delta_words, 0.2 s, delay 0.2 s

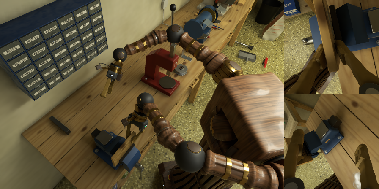R -179 732 594, -35 71 -61, 9 67 73, 100. L -46 798 372, -31 85 -43, -81 1 59, 14. Camera 977, 1 78 63, 100 -1 0

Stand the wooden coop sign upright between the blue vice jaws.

R right 0 tipaway 0 L right 0 tipaway 0 open 30
